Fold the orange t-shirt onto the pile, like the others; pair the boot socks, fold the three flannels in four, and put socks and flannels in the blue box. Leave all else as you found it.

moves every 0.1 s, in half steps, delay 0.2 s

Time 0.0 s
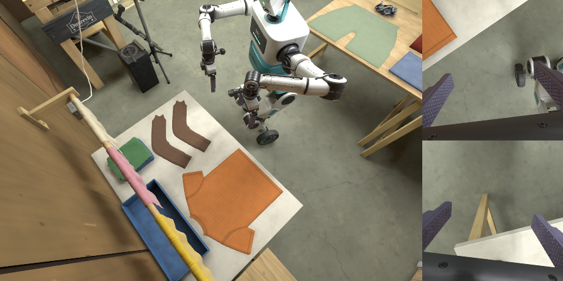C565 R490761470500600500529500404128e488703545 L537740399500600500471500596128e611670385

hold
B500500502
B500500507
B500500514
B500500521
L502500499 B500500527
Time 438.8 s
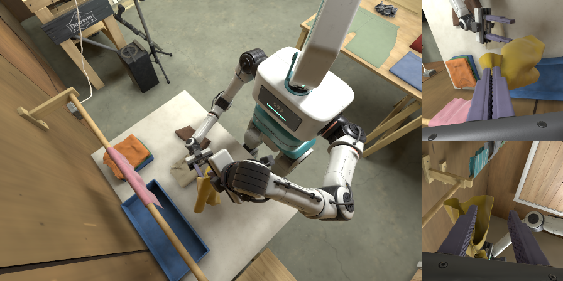C565 R495724309540456420589500545050e510748424 L496663298469590529552542426002e576649274

R517480460500500500496
R519480458
R516480461500500500495
R513482468
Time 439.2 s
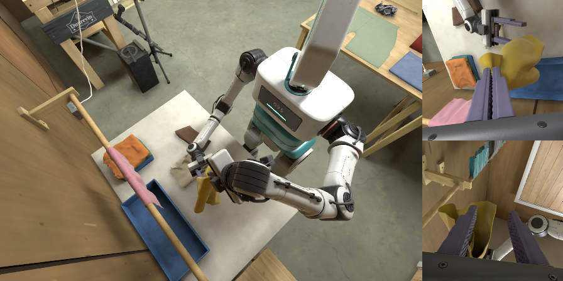C565 R498719300540456420589500545050e510748417 L496663298469590529552542426002e576649274

R514486475
R510490483
R504494492
R502498496
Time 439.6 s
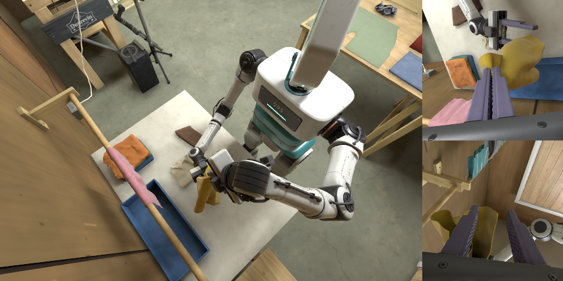C565 R502715291540456420589500545045e511747412 L496663298469590529552542426002e576649274

hold
hold
R498498501500500500483
hold
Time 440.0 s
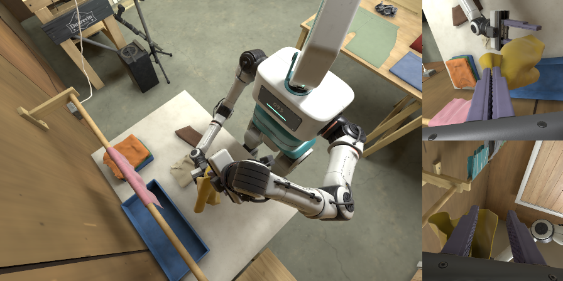C565 R503714290540456420589500545045e511747411 L496663298469590529552542426002e576649274

R500500500
hold
hold
hold
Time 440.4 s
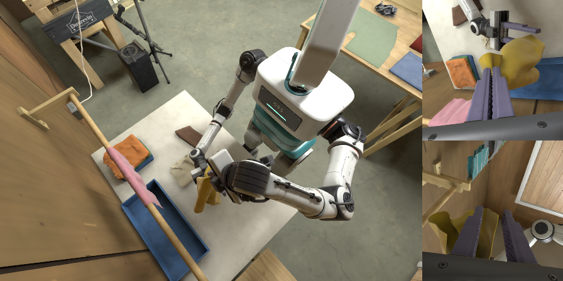C565 R503714290540456420589500545028e511747411 L496663298469590529552542426002e576649274

R500500500500500500482
hold
hold
hold
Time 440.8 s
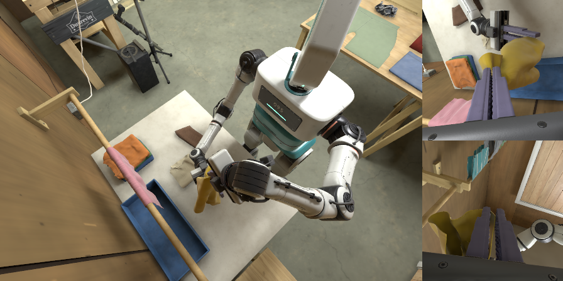C565 R503714290540456420589500545009e511747411 L496663298469590529552542426002e576649274

R500500500500500500495
R500500500500500500495e492498506
Re492498506
hold
hold
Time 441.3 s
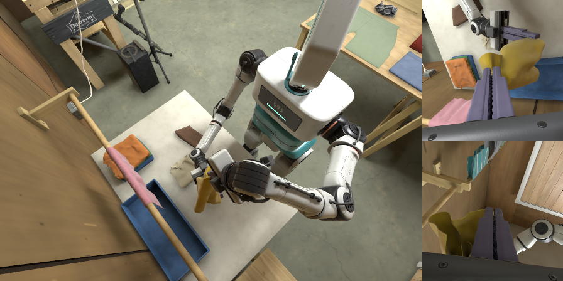C565 R503714290540456420589500545002e510746411 L496663298469590529552542426002e576649274

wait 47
R500500503503500500500 L500500497500498500500
R498498504507500502500 L502500496
R496496508512498506500 L505500494500496500500
R493494510516498508500 L508500491500494500500
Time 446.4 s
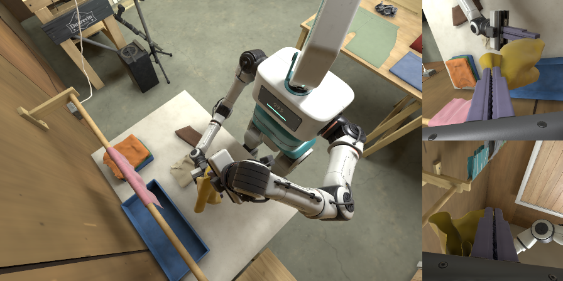C565 R503714290540457419589500545002e509746412 L496663298469590529553542426002e576649274

R492494513518500511500 L510500487500492500500
R492492516521500512500 L514502485500492500500
R492490516524498512500 L514502485500492500500
R492490516524498512500 L512502486500490500500
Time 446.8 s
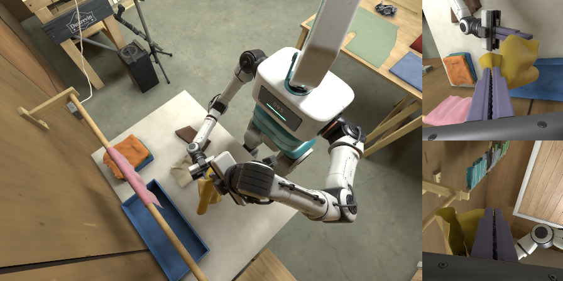C565 R502713292543468415589500545002e502744418 L498663296468590528556542428002e578649272

R492490516522498513500 L510502487500490500500
R491488514522498513500 L510502487500492500500
R491488514524498512500 L510502487500492500500
R492488516523498510500 L510504487500492500500
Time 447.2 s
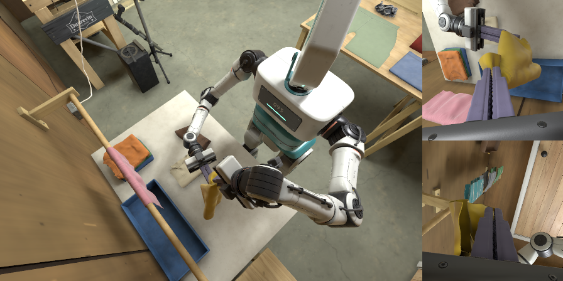C565 R500711296546488412589501546002e489736426 L501663293466590525561542433002e581650270

R492486516523498510500 L510504487500490500500
R491486514524498512500e451432511 L510504490500492500500
R491486514524498512500 L510504490499492498500
R491484514524498512500 L509504488502490499500
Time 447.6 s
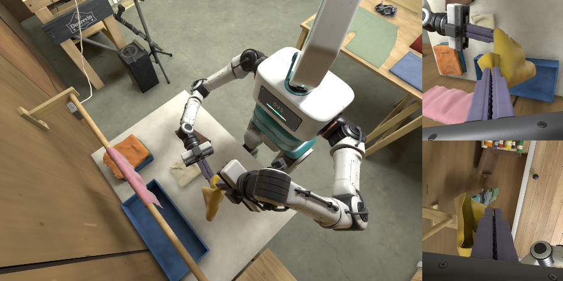C565 R498708299547508412588500547002e478723430 L503664290464590523565542437002e584651268

R491484514522498513500 L507504490503490500500
R492484516522498516500 L508504491504488499500
R492482516520498520500 L508504491507486500500
R491480514517496522500 L508506491513484500500
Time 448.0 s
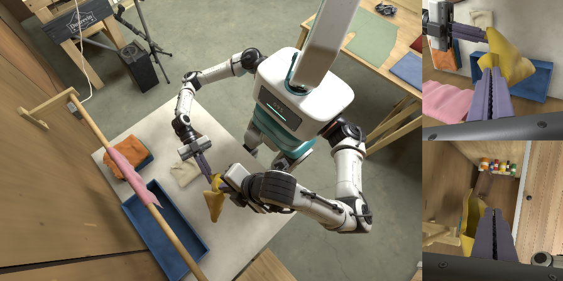C565 R496705302546528416588500548002e470710430 L505665288462590521569543442002e587652266

R491480514517496522500 L507508490516482501500
R488476514517498522500 L507508490516482501500e528514487
R489474516517498522500 L508508491514482502500
R491472514517496522500 L510510493514482502500
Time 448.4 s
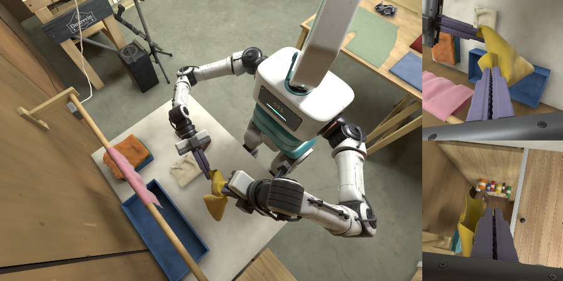C565 R494701306542546422586507550002e466699428 L507666286459588524576547455002e591655264

R491472514517496522500 L507512492516484501500
R491472514515498524500 L506512491516484501500
R491472514515498524500 L507510492516482501500
R491472514518496524500 L508510494514482502500
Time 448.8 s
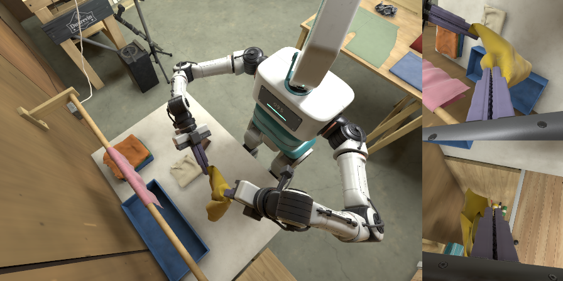C565 R492695309535560428584515553002e463687424 L508668284455585527580552469002e597659261

R491472514518496524500 L505512494514482502500
R492474513517498522500 L504512495516482501500
R491476512517498522500 L503514498516482501500
R493478510517498522500 L503512498516484501500
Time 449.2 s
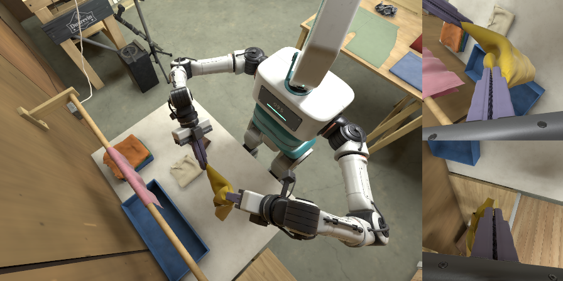C565 R489689312524574437579522557002e463676418 L510670283450581530582555486002e602663259

R494480509516500521500e510452477 L502512499514484499500
R494480509516502518500e513450478 L500512500514484499500
R494482509514504515500 L500514500514484499500
R496484508512504513500 L502514499513486498500
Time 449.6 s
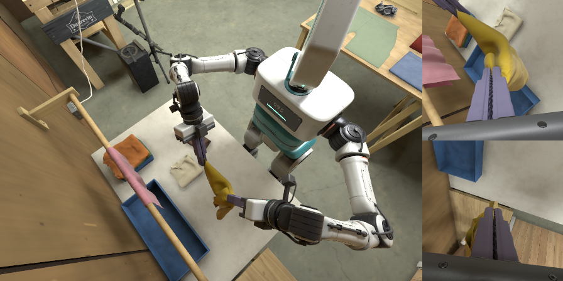C565 R488684315510585449573528562002e465665412 L510674282445577533583556505002e607667258

R496484508515506514500 L500514500513486498500
R496484508515506514500 L500516500513486498500
R496484508512506513500 L501518502513486498500e526506498
R496484508512506513500 L501516502513484498500e522506499
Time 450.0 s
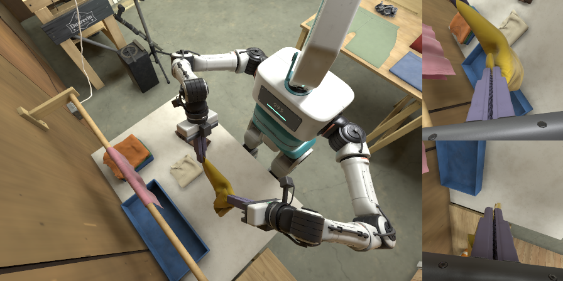C565 R487680316501590457572530562002e468657407 L510676282443575534582554519002e610670257

R498486507514506512500e523460480 L500516500513484498500e519512498
R496488505514506512500e525452486 L500518500513486498500
R496488505514506512500e524456489 L502516499512488499500
R499490506511504512500e523464488 L501516502512488499500
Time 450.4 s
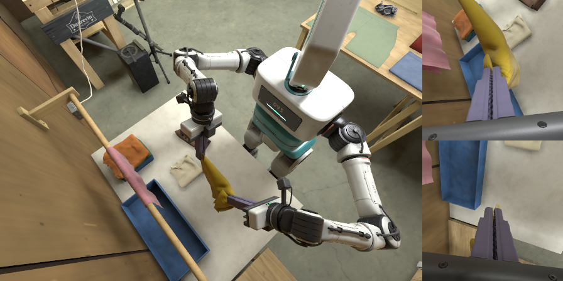C565 R486677318489594467572530562002e473649402 L510680282440572535580550533002e615672257

R498492504510504510500e522470489 L501514502509490498500
R498492504508504507500e517476492 L500510500507492500500
R498496501504502505500e513480498 L500508500504494499500
R500498500502500503500e510484500
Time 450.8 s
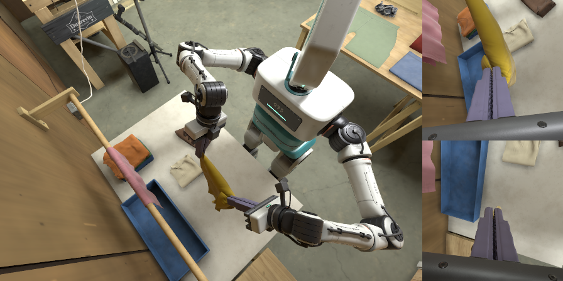C565 R485674319479595477572531562002e478641400 L511684282437569535576545546002e618674257

L500500500502498499500
hold
L500500500500500500500
hold
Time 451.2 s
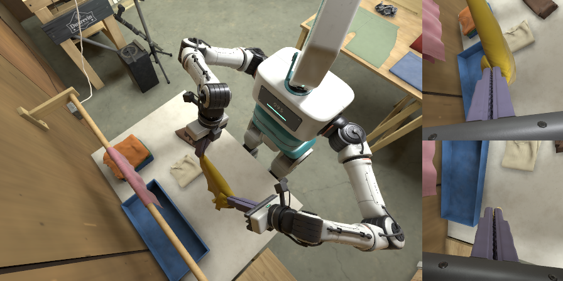C565 R485674320477595480572531562002e480637400 L510685282436569535575544550002e619675257

hold
hold
hold
hold
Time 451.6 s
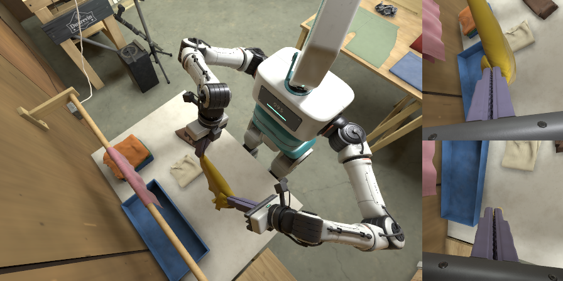C565 R485674320477595480572531562002e480637400 L510685282436569535575544550002e619675257

hold
hold
hold
L500502500
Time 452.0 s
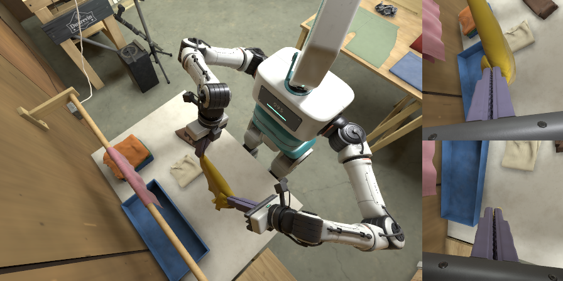C565 R485674320477595480572531562002e480638400 L510685282436569535575544550002e619675257

L500506500503498500500
L498514501504496499500
L496524505510492497500
L494536509515490496500
L491544512518486497500
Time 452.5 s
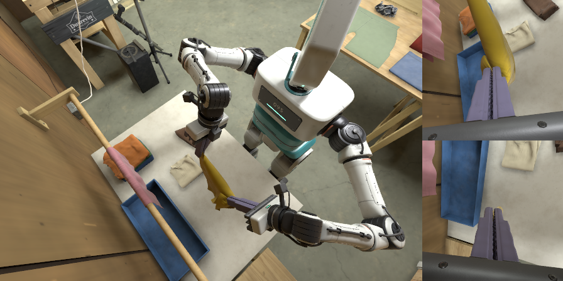C565 R485674320477595480572531562002e480638400 L510686282436568535574543552002e620675257

L492546513519484496500
L491542514521484494500
L489536516524486495500
L488534517524486495500
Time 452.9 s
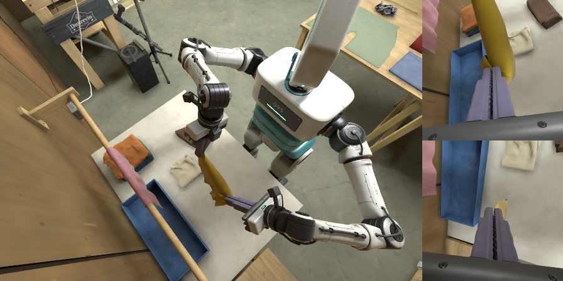C565 R485674320477595480572531562002e480638400 L509694284434566537570535562002e623680257

L489532518522488493500
L489530518524488495500
L487526520522488496500
L489522518519488496500
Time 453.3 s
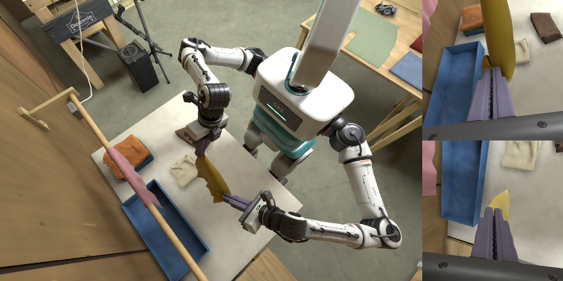C565 R485674320477595480572531562002e480638400 L506702288433562541564520574002e623683257

L489516516516490495500e500502500
L491512512513494498500
L495506506509496498523
L498504504
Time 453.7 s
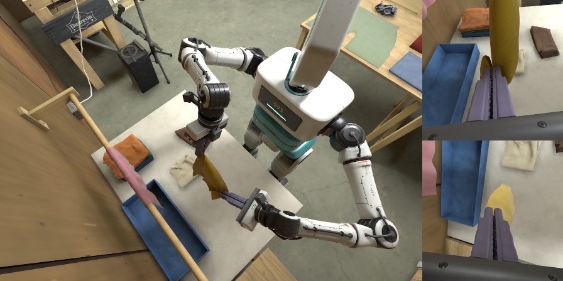C565 R485674320477595480572531562002e480637400 L504708292431557545557504582002e623686257

hold
hold
hold
hold
